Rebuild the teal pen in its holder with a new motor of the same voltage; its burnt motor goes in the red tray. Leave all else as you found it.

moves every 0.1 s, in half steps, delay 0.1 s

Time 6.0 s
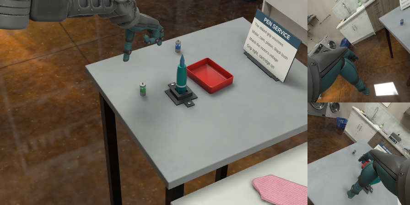C541 R492696536500600501571500570096t515488623i524605624m506606625r490540566e432611447 L420692604500600501428501431096t515512623i521394624m504394625r487393622e335703610

Re492538486
Re492538488
Re493536490
Re496528495
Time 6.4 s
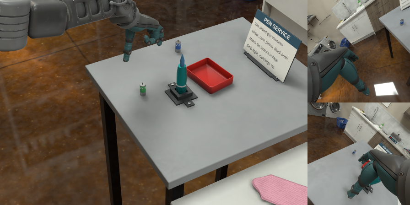C541 R492696536500600501571500570096t515488623i524605624m506606625r490540566e431618445 L420692604500600501428501431096t515512623i521394624m504394625r487393622e336703610

hold
hold
R498500501
hold
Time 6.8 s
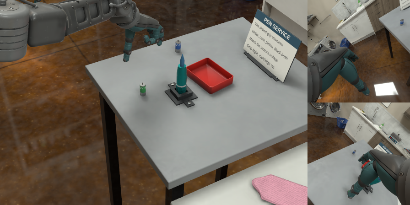C541 R492696536500600500571500570096t515488623i524605624m506606625r490540566e430621444 L420692604500600501428501431096t515512623i521394624m504394625r487393622e336703610

R500500500t500501500i500499500m500499500
R502492499501502502500t500512501i500485501m500488500
R502480499501504502500
R509468495500520500500t500514501i500487500m500488500
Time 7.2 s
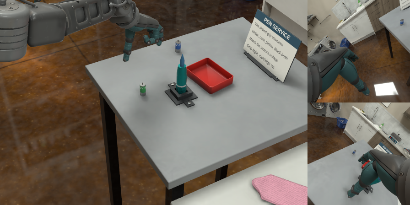C541 R492696536499600501572500570096t515490624i524601625m506604625r490540566e430621444 L420692604500600501428501431096t515512623i521394624m504394625r487393622e336703610

R518460491501542498500t500511500i500489500m500488500
R525464486501562496500t500513500i500488500m500488500
R531476485501574496500t500513500i500488500m500488500
R537486485501578496500t500512500i500489500m500488500
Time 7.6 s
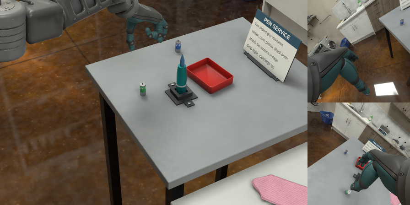C541 R495689534501600501588499548063t515507624i524583625m506587625r490540566e430621444 L420692604500600501428501431096t515512623i521394624m504394625r487393622e336703610

R541490484499580496500t500510500i500495500m500489500
R548494480499580496500t500502500i500496500m500495500
R555498473499580498500t500502500m500497500
R560500472499576498500i500498500
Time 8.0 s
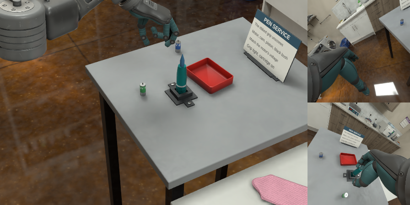C541 R506686530504600500599496484040t515519624i524574625m506574625r490540566e442626452 L420692604500600501428501431096t515512623i521394624m504394625r487393622e336703610

R564502471498572501500t500506499i500496499m500496499r500500498
R555502475498556501500t500502500i500499500m500498500r500500499
R537502483498538501500i500501500m501500500r500499500
R518502491500520500500r500500501
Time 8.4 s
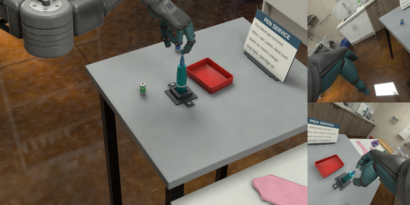C541 R517686524503600498583496444034t515522624i524571625m506571625r490540565e449629459 L420692604500600501428501431096t515512623i521394624m504394625r487393622e336703610

R507502496500508500500m500501500
hold
hold
hold
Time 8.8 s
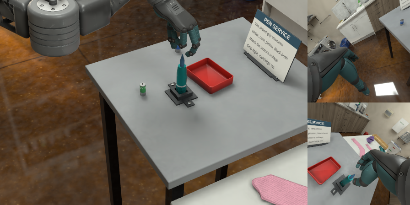C541 R519687523503600498577496437037t515521624i524573625m506573625r490540566e451630462 L420692604500600501428501431096t515512623i521394624m504394625r487393622e336703610

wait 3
R500506500500512500500
R501514502500526500500
R501526504500548500500
R501536504500566500500e537522554
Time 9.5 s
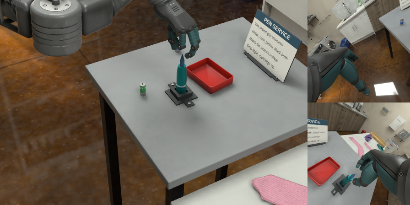C541 R519689523502600497568496427037t515521624i524573625m506573625r490540566e454633466 L420692604500600501428501431096t515512623i521394624m504394625r487393622e336703610

R501542502500574500500e537522562
R502542501500576500500e533522561
R502542501498578501500
R502542501498578501500
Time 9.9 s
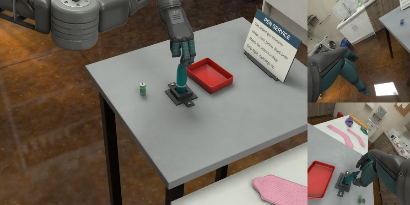C541 R519696523501600497527497404037t515521624i524573625m506573625r490540566e460636476 L420692604500600501428501431096t515512623i521394624m504394625r487393622e336703610

R501542502500576500500e521514556
R500540500499570498500e516502547
R502530499499550498500
R502522499500528500500
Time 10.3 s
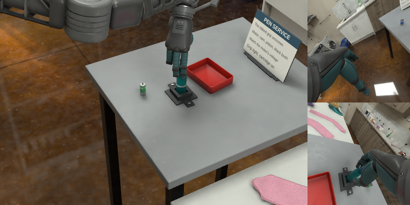C541 R519705523499600497472496404037t515521624i524573625m506573625r490540566e465639488 L420692604500600501428501431096t515512623i521394624m504394625r487393622e336703610

R500512500500512500500
hold
hold
hold
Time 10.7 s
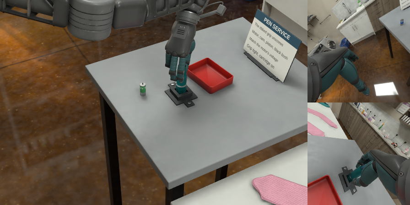C541 R520708523498600497459496409037t515521624i524573625m506573625r490540566e466641491 L420692604500600501428501431096t515512623i521394624m504394625r487393622e336703610

Rt500505500i500495500m500495500
hold
Rt500505500m500495500
Rt500505500i500495500m500495500
Rt500504500i500495500m500495500
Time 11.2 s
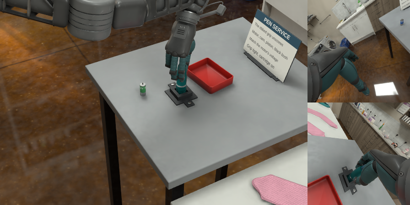C541 R520708523499600497460496409027t515526624i524568625m506568625r490540566e466641491 L420692604500600501428501431096t515512623i521394624m504394625r487393622e336703610

Rt500504500i500495500m500495500
Rt500504499i499498499m500498499
Rt501515495i499494498m500494497r500500498
Rt503526491i498489496m500490495r500500497
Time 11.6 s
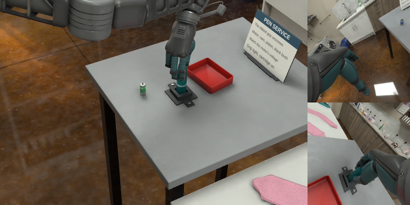C541 R520708523499600497460496409022t515528625i524565625m506564625r490540566e466641490 L420692604500600501428501431096t515512623i521394624m504394625r487393622e336703610

Rt503528490i498487496m500488495
R500500500500490500500i498486495m499487494r500500497
R500500500500472500500r500500497
R498500501500454500500
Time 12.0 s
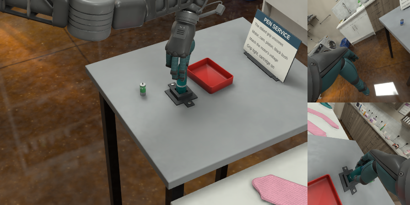C541 R520708523499600497465496407019t516530624i524565625m506564625r490540562e465641490 L420692604500600501428501431096t515512623i521394624m504394625r487393622e336703610

R498500501500442500500t502526490i498486496m500487495r500500497
R498500501500440500500
R500502500500446500500
R500502500500462500500t496525490m500489496r500501497
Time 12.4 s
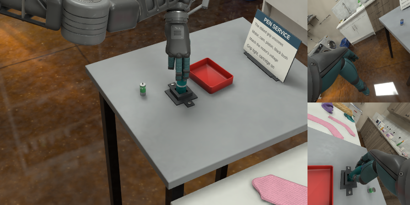C541 R519708523500600496509496400018t520531624i524566625m505562624r490540559e463639482 L419692604500600501428501431096t515512623i521394624m504394625r487393622e336703610

hold
R501502502500496500500
Rt495525490r500501499
hold
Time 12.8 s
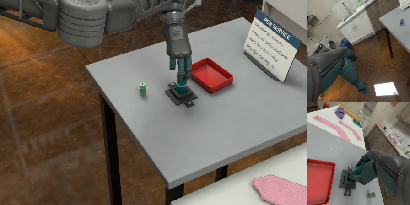C541 R519708523501600496516496401018t519531624i524566625m505563625r490542556e462638480 L420692604500600501428501431096t515512623i521394624m504394625r487393622e336703610

R500502500500490500500t494520493i498488497m501491496r500502499
R500502500500470500500t494517494i499490497m501492496
R498502499501442502500t495514495i499491497m501493497
R498502499501414502500t498513496
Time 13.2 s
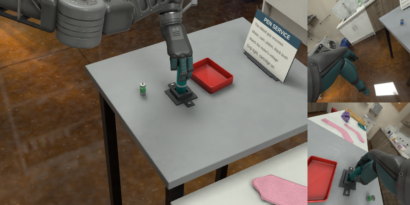C541 R519708523501600496531496405019t513531624i524565625m506565625r490543556e461638478 L420692604500600501428501431096t515512623i521394624m504394625r487393622e336703610

R498502499502396499500t501512497i498493498m500492497
R496502499502390499500t502511497i498495499
R495502497500388500500i499495499
R498502499500388500500t502511497m500493498
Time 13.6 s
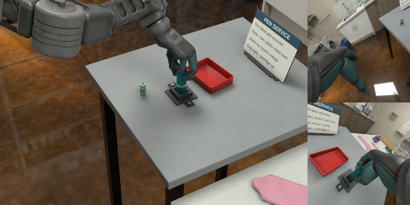C541 R519708523504600498592496461020t513530624i524565625m506565625r490544555e449631459 L420692604500600500428501431096t515512623i521394624m504394625r487393622e336703610

R498502499502396499500e443472440
R498502499502408501500
R498502499502416501500t501510498
R499502498502428501500
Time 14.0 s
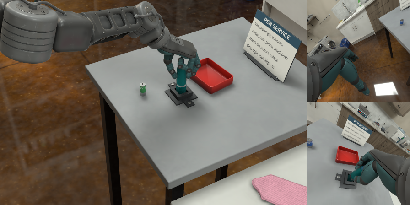C541 R519708523504600501597496523020t513530624i524565625m506565625r490544555e441627451 L420692604500600500428501431096t515512623i521394624m504394625r487393622e336703610

R499502498502442499500
R499502498500450500500
R499502498500452500500t502511497m500494498
R501502498500452500500
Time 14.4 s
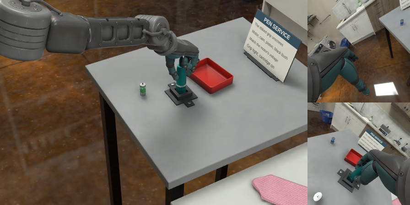C541 R519708523503600503576496564020t514529624i524564625m506565625r490544555e438624449 L420692604500600501428501431096t515512623i521394624m504394625r487393622e336703610

R501502498500450500500
R500502500500448500500
R500502500500448500500
R500502500500448500500
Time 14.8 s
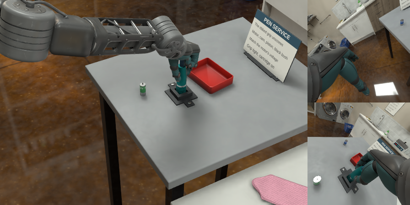C541 R519708522503600504553495585020t514530624i524565625m506565625r490544555e440626450 L420692604500600501428501431096t515512623i521394624m504394625r487393622e336703610

R500502500500436500500
R500502500500420500500
R502502501500406500500t502510498
R502502501500396500500
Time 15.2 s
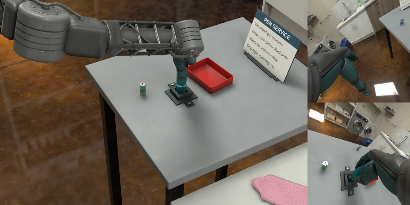C541 R520708522500600505495495600020t515529624i524565625m506565625r490544555e449631459 L420692604500600501428501431096t515512623i521394624m504394625r487393622e336703610

R502502501500388500500e568526597
R501502502498386499500t501511497
R501500502498386499500
R501502502498388501500i498494498
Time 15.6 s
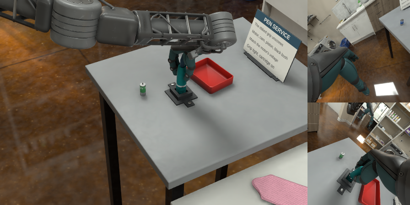C541 R520708523498600504431496572020t516529624i524565625m506564625r490544555e459636474 L420692604500600501428501431096t515512623i521394624m504394625r487393622e336703610

R501502502498398501500
R501500502496422499500
R500500500496450499500
R500500500498476501500
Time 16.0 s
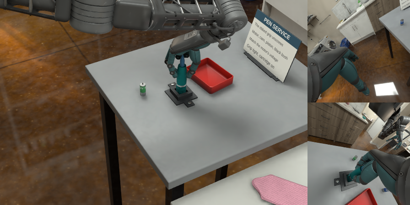C541 R520708523496600502401496516020t517529624i524565625m506564625r490544555e467639493 L420692604500600501428501431096t515512623i521394624m504394625r487393622e336703610

hold
Rt499511497
hold
Rt499506498i500496499m500497499
R500500500499504498500t500501500i500499500m500499500
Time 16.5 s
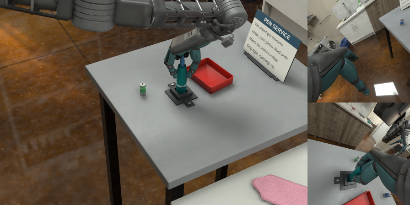C541 R520708523496600501401496509020t516529624i524565625m506564625r490544555e467639496 L420692604500600501428501431096t515512623i521394624m504394625r487393622e336703610

R500500500500514500500t500498500i500502500m500502500
R501500498500530500500t500496500i499504500m500504500
R501502498500554500500t500493500i499508500m500508500r500499502e491494463
R499502496500584500500t500493500i500508500m500507500r500499505
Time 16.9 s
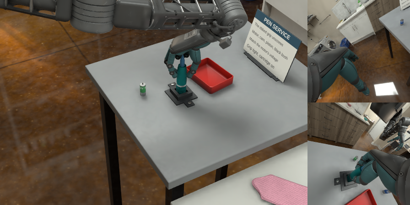C541 R520708523497600502403496525027t516526624i524568625m506567625r490544555e466639491 L420692604500600501428501431096t515512623i521394624m504394625r487393622e336703610

R497500497500604500500t499496500i500504500r500499505
R497500497500614500500r500499505
R498500499502616499500i500499500r500499505
R498500499502616499500r500499504
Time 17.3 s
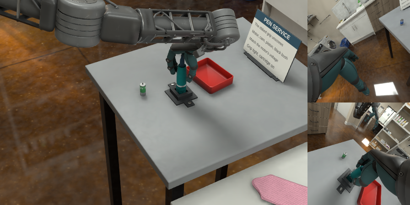C541 R520708522498600502438497579038t516521624i523574625m506573625r490542561e460636475 L420692604500600500428501431096t515512623i521394624m504394625r487393622e336703610

R498498499502610499500r500499504
R496498499504596499500r500499502
R496500501502586499500
R498500501502574499500
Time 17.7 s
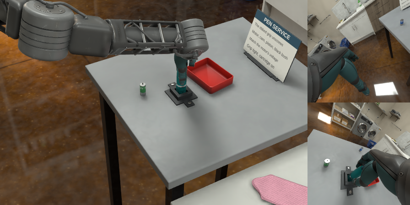C541 R520708522501600504520496598037t515521624i523573625m506573625r490541566e444628454 L419692604500600500428500431096t515512623i521394624m504394625r487393622e336703610

R499500502502560499500
R498500501500550500500
R498500501500548500500e486490487
R498500501500548500500
